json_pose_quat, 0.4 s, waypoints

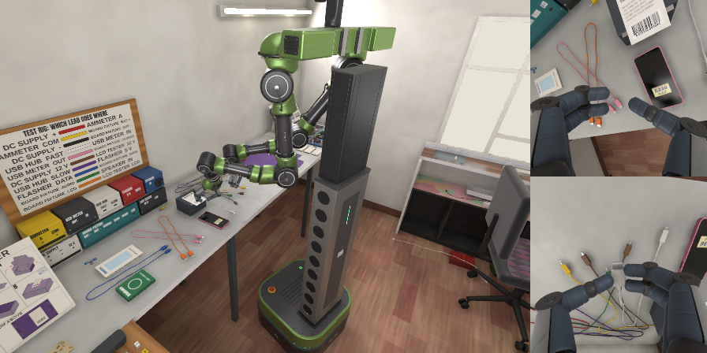R 422 173 909, 0 4 -100, -41 91 3, 12, tips 0 -15 128, 12 15 130, -12 14 131. L 349 428 963, 34 30 -89, -20 -90 -38, 23, tips 0 21 129, 12 -19 131, -12 -19 130. Base. Camera -677 970 1757, 64 -58 -50, -67 -74 2
{"right": {"position": [0.422, 0.173, 0.909], "rotation": [0.006, -0.211, 0.977, 0.019], "gripper": 0.012, "thumb": [0.000, -0.015, 0.128], "index": [0.012, 0.015, 0.130], "middle": [-0.012, 0.014, 0.131]}, "left": {"position": [0.349, 0.428, 0.963], "rotation": [0.176, -0.964, 0.132, -0.150], "gripper": 0.023, "thumb": [0.000, 0.021, 0.129], "index": [0.012, -0.019, 0.131], "middle": [-0.012, -0.019, 0.130]}, "base": [0.000, 0.000, 0.000]}

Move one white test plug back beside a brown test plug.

{"right": {"position": [0.378, 0.154, 0.822], "rotation": [0.005, -0.207, 0.978, 0.020], "gripper": 0.000, "thumb": [0.000, -0.008, 0.125], "index": [0.012, 0.009, 0.128], "middle": [-0.012, 0.009, 0.129]}, "left": {"index": [0.012, -0.020, 0.131]}}
